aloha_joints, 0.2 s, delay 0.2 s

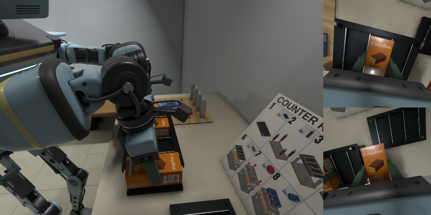R joints 115 22 -76 58 80 -90 14, 685 -186 1011, 19 8 -98, 35 -94 0, 55. L joints 113 2 -79 62 72 -96 78, 615 4 981, 19 7 -98, 34 -94 0, 55. Torso joints 418. Base. Camera 772 -440 1307, -23 84 -48, 97 25 -2
[1.979, 0.038, -1.384, 1.080, 1.252, -1.676, 1.354, 0.50, 2.012, 0.384, -1.326, 1.005, 1.389, -1.572, 0.250, 0.50, 0.418, 0.000, 0.000, 0.000]

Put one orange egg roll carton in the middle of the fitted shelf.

[1.965, 0.039, -1.388, 1.084, 1.242, -1.666, 1.357, 0.48, 2.013, 0.384, -1.326, 1.005, 1.389, -1.572, 0.250, 0.48, 0.418, 0.000, 0.000, 0.000]
